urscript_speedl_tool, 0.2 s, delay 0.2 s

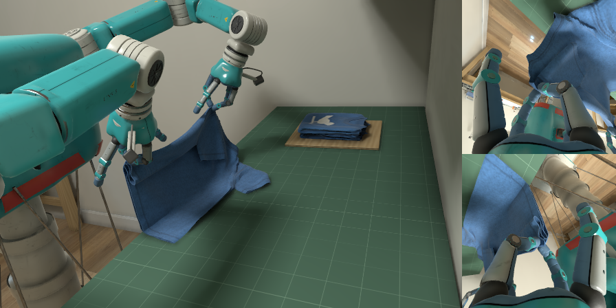R -217 239 627, -32 85 41, -73 -50 47, 0, tips 0 -6 119, 76 0 122, 0 6 119, -84 0 118. L -74 225 917, -52 85 12, 73 51 -45, 0, tips 0 7 120, 76 0 122, 0 -5 118, -75 0 122. Base. Camera 393, -4 37 93, 99 11 0

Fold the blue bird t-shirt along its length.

speedl(in_tool([0.001, -0.035, 0.018, -0.07, -0.01, 0.01]), a=5) # right
rq_move(255) # right
set_thumb([0.000, 0.000, 0.000]) # right
set_index([0.000, 0.000, 0.000]) # right
set_middle([0.000, 0.000, 0.000]) # right
set_ring([0.000, 0.000, 0.000]) # right
speedl(in_tool([0.006, 0.044, 0.030, 0.03, 0.00, -0.01]), a=5) # left
rq_move(255) # left
set_thumb([0.000, 0.000, 0.000]) # left
set_index([0.000, 0.000, 0.000]) # left
set_middle([0.000, 0.000, 0.000]) # left
set_ring([0.000, 0.000, 0.000]) # left
set_base([0.000, 0.000, 0.00])
